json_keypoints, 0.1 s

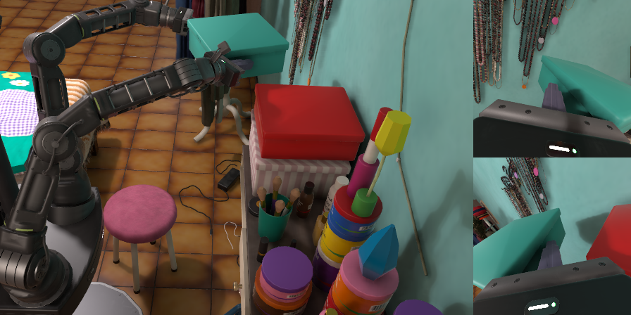R 596 305 1363, 64 73 -25, 72 -68 -13, 0. L 510 531 1362, 99 -10 -13, -9 -99 7, 0. Camera 487 -825 1982, 7 75 -65, 100 -2 8
{"right": {"points": [519.7, 217.4, 1393.0, 588.9, 311.7, 1364.5, 603.4, 298.1, 1361.9]}, "left": {"points": [392.0, 542.8, 1377.2, 509.6, 520.9, 1362.8, 511.4, 540.8, 1361.4]}}

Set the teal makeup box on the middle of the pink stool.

{"right": {"points": [501.6, 255.0, 1362.7, 560.2, 356.4, 1334.4, 576.1, 344.4, 1331.7]}, "left": {"points": [361.5, 552.1, 1347.6, 479.9, 536.5, 1332.6, 480.7, 556.4, 1331.2]}}
